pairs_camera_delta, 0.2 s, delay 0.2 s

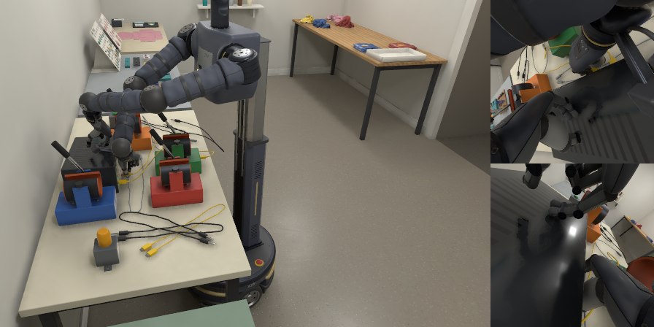R -507 42 1570, -11 83 55, -6 -56 83, 11, tips 8 36 123, 23 60 126, 7 64 126, -10 43 56, -22 42 51. L -626 -74 1530, -60 68 41, -65 -12 -75, 27, tips 15 -26 124, 24 -68 126, 6 -68 125, -10 -40 66, -22 -39 60. Base. Camera 1711, 4 -85 -52

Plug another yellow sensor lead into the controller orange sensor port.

R: position x=-9 y=+2 z=-3 grip=-10 thumb thumb_x=+11 thumb_y=+30 thumb_z=-14 index index_x=-3 index_y=-17 index_z=-7 middle middle_x=-2 middle_y=-16 middle_z=-7 ring ring_x=+0 ring_y=+0 ring_z=+0 little little_x=+1 little_y=+0 little_z=+1 | L: position x=+0 y=+4 z=+2 grip=+1 thumb thumb_x=+0 thumb_y=+0 thumb_z=+0 index index_x=+0 index_y=-1 index_z=+0 middle middle_x=+0 middle_y=-1 middle_z=+1 ring ring_x=+0 ring_y=+0 ring_z=+0 little little_x=+0 little_y=+0 little_z=+0 | base forward=+0 left=+0 turn_left=+0.0
